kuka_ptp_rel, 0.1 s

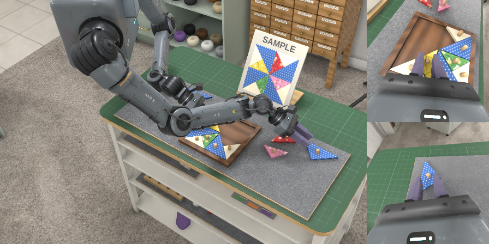R joints 33 3 -54 55 41 -48 -141, 689 -136 71, 77 -31 -55, -37 -93 0, 30. L joints 17 28 -95 108 56 -46 -158, 341 -8 47, 73 -30 -62, -38 -92 0, 24. Torso joints 491. Base. Camera 420 -1189 1217, -12 70 -70, 99 7 -9

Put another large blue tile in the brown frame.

R: PTP_REL {A1 0.75, A2 -0.70, A3 0.65, A4 -2.52, A5 -1.50, A6 1.34, A7 1.15}
R: GRIP(26.5)
L: PTP_REL {A1 0.23, A2 0.20, A3 0.09, A4 1.58, A5 0.96, A6 -0.94, A7 -1.49}
L: GRIP(29.7)
